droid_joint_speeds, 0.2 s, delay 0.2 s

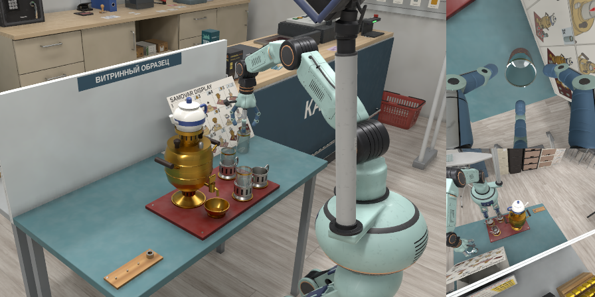R joints 21 45 66 4 60 33, 568 -224 111, 0 0 -100, 57 -82 0, 75, tips 0 -46 146, 39 23 146, -40 22 146. Torso joints 239. Base. Camera -483 1224 879, 56 -70 -44, -77 -64 3

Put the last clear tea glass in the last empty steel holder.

[0.00, 0.10, 0.06, 0.01, -0.16, -0.01, 0.53, 0.000, 0.000, 0.000, -0.002, -0.001, 0.000, -0.002, 0.004, 0.000, 0.000, 0.000, 0.000, 0.00]
